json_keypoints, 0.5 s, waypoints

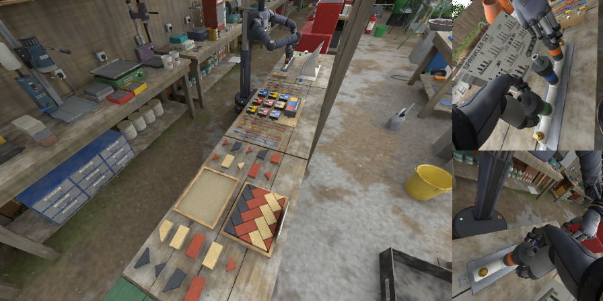R 438 -113 162, 0 0 -100, -65 76 0, 60, tips 15 9 124, 24 84 126, 7 84 126, -10 40 65, -21 39 59. L 439 107 160, 0 0 -100, -69 72 0, 59, tips 15 -10 124, 24 -84 126, 7 -84 126, -10 -40 66, -21 -39 59. Base. Camera 864 -2420 959, -34 60 -72, 89 45 -5
{"right": {"points": [438.4, -113.0, 281.7, 464.5, -143.4, 161.7, 412.3, -82.6, 161.7], "thumb": [15.2, 9.1, 124.5], "index": [24.2, 84.3, 125.7], "middle": [6.5, 84.2, 125.9], "ring": [-9.6, 40.0, 65.2], "little": [-21.1, 38.5, 59.0]}, "left": {"points": [439.2, 107.4, 280.0, 411.4, 135.9, 160.1, 466.2, 78.8, 159.8], "thumb": [15.3, -9.8, 124.5], "index": [23.6, -84.1, 125.7], "middle": [6.6, -83.8, 125.7], "ring": [-10.0, -40.1, 65.6], "little": [-21.5, -39.1, 58.5]}, "base": [0.0, 0.0, 0.000]}

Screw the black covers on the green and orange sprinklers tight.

{"right": {"points": [439.9, -111.8, 281.6, 465.1, -122.2, 161.6, 414.0, -102.7, 161.6], "thumb": [15.4, 16.5, 124.5], "index": [24.2, 75.2, 125.7], "middle": [6.5, 78.2, 125.4], "little": [-21.0, 38.5, 59.3]}, "left": {"points": [440.2, 108.0, 281.2, 407.9, 117.6, 161.1, 473.0, 98.2, 161.3], "thumb": [15.3, -11.7, 124.5], "index": [23.6, -76.2, 125.7], "middle": [6.3, -72.7, 125.7], "ring": [-9.9, -40.4, 64.9], "little": [-21.2, -39.1, 59.2]}, "base": [0.1, 0.0, 0.000]}
